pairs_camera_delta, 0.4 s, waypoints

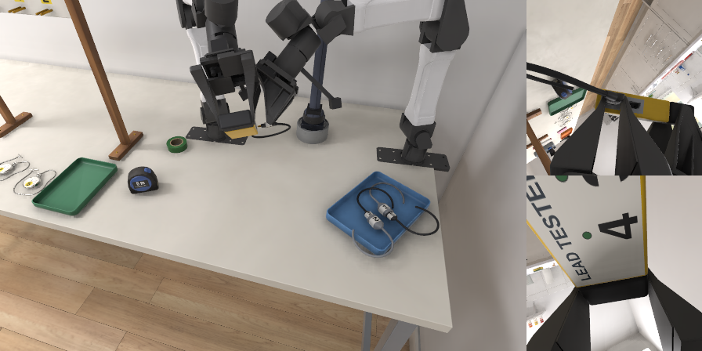R -50 -102 617, 15 93 -34, 98 -18 -6, 60. L 19 -119 707, -61 79 3, -7 -2 -100, 17. Camera 630, -2 -73 -68

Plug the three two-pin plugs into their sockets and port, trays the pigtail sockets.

R: position x=-2 y=+0 z=+0 rotation rx=+0.1 ry=-0.1 rz=+0.0 grip=-9 | L: position x=-4 y=+1 z=-1 rotation rx=-0.1 ry=-0.7 rz=-0.3 grip=-10
